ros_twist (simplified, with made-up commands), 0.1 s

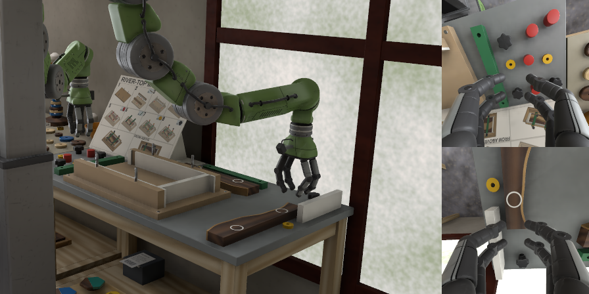R 539 -344 854, -1 1 -100, 0 100 1, 30, tips 19 -23 147, 18 23 147, -18 23 147, -18 -23 147. L 380 430 892, 0 -1 -100, 26 97 -1, 34, tips 18 25 146, 18 -25 147, -18 -25 147, -18 25 147. Base. Camera -701 -1202 1333, 71 66 -24, 68 -73 4

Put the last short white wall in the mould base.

right_twist: {linear: {x: 0.090, y: -0.112, z: -0.012}, angular: {x: 0.00, y: 0.00, z: 0.00}}
right_gripper: {position: 0.030}
right_thumb: {thumb_x: 0.000, thumb_y: 0.000, thumb_z: 0.000}
right_index: {index_x: 0.000, index_y: 0.000, index_z: 0.000}
right_middle: {middle_x: 0.000, middle_y: 0.000, middle_z: 0.000}
right_ring: {ring_x: 0.000, ring_y: 0.000, ring_z: 0.000}
left_twist: {linear: {x: 0.000, y: 0.000, z: 0.000}, angular: {x: 0.00, y: 0.00, z: 0.00}}
left_gripper: {position: 0.034}
left_thumb: {thumb_x: 0.000, thumb_y: 0.000, thumb_z: 0.000}
left_index: {index_x: 0.000, index_y: 0.000, index_z: 0.000}
left_middle: {middle_x: 0.000, middle_y: 0.000, middle_z: 0.000}
left_ring: {ring_x: 0.000, ring_y: 0.000, ring_z: 0.000}
cmd_vel: {linear: {x: 0.000, y: 0.000}, angular: {z: 0.00}}
